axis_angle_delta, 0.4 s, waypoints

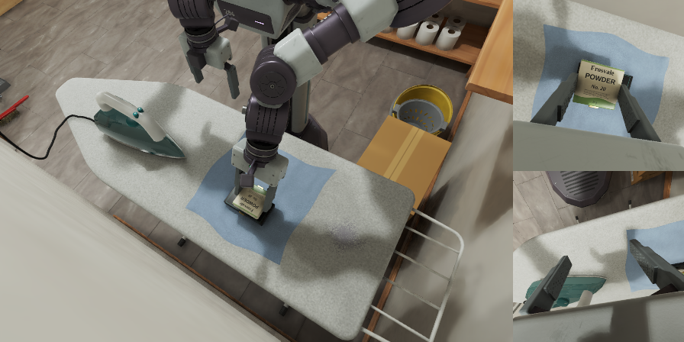R 371 72 1010, 0 0 -100, 0 100 0, 104. L 563 294 929, 40 0 -92, -1 -100 -1, 67. Camera 755 497 1567, -35 -32 -88, -53 84 -9

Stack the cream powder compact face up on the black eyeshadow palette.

right position: -0.1 0.0 0.0; rotation: 0.51 -0.86 0.06 0.1
left position: -0.1 -0.6 -0.1; rotation: -0.57 -0.57 -0.59 0.9; gripper: 5.6
